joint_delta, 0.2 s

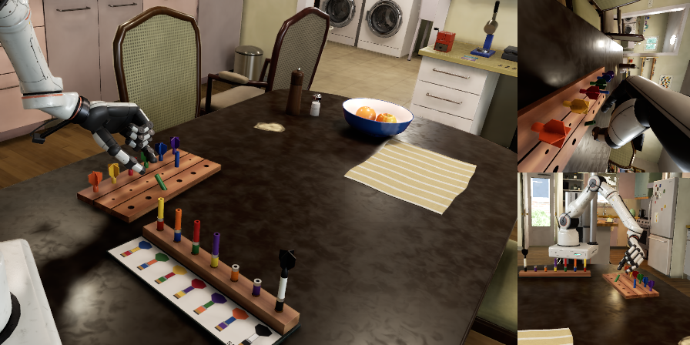R joints -66 37 102 -100 60 52, 500 465 81, 53 -54 -66, 71 70 0, 25, tips 21 34 177, 22 99 178, 9 62 105, -14 57 94, -30 56 85. Torso joints 460. Camera 102 -638 659, 50 74 -45, 85 -51 11

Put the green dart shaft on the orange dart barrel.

R500502501499498504499t500500500i499500500r500500500l501500500
